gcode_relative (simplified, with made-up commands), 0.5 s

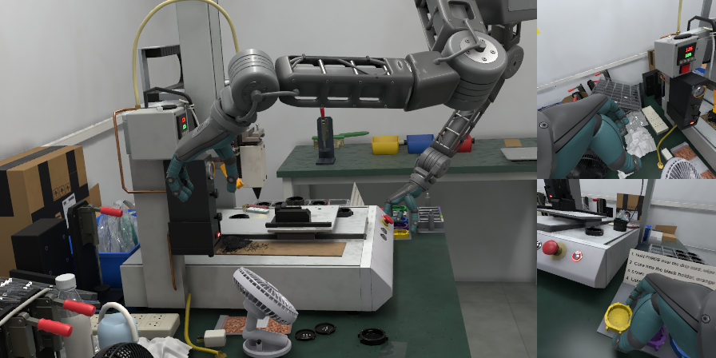R 294 -151 23, -19 38 -90, 89 45 0, 38, tips 15 10 124, 15 83 125, 6 44 74, -10 40 67. L 230 690 367, 16 -29 -94, -88 -48 0, 60, tips 15 -9 125, 21 -84 125, 5 -84 125, -13 -85 122. Base. Camera -496 1452 629, 60 -76 -24, -80 -60 -7

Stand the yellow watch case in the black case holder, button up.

T1 G91 G1 X-0.1 Y0.6 Z-2.8 A0.0 B0.0 C0.0 S30.6
T1 M100 (thumb) -0.1 6.4 -0.4
T1 M100 (index) 0.2 -5.7 0.0
T2 G91 G1 X0.0 Y0.0 Z0.0 A0.0 B0.0 C0.0 S60.0
